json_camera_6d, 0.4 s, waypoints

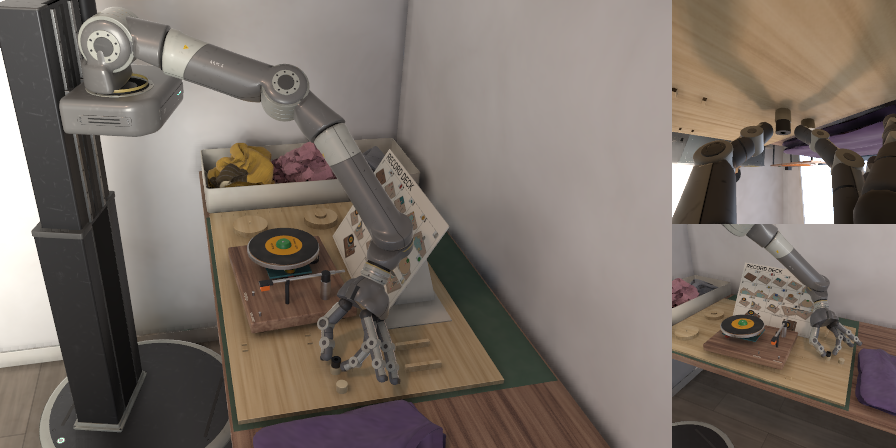R 4 277 1335, -42 91 -7, 76 31 -57, 28, tips 0 -27 176, 30 124 157, 0 24 178, -30 125 157. Base. Camera 959, 3 -86 -50
{"arm": {"position": [0.004, 0.277, 1.335], "rotation": [0.494, 0.286, 0.821, 0.763, 0.310, -0.568], "gripper": 0.028, "thumb": [0.000, -0.027, 0.176], "index": [0.030, 0.124, 0.157], "middle": [0.000, 0.024, 0.178], "ring": [-0.030, 0.125, 0.157]}, "base": [0.000, 0.000, 0.000]}

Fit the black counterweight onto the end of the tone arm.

{"arm": {"position": [0.003, 0.280, 1.339], "rotation": [0.491, 0.287, 0.822, 0.763, 0.313, -0.566], "gripper": 0.028, "thumb": [0.000, -0.027, 0.176], "index": [0.030, 0.124, 0.157], "middle": [0.000, 0.024, 0.178], "ring": [-0.030, 0.125, 0.157]}, "base": [0.000, 0.000, 0.000]}
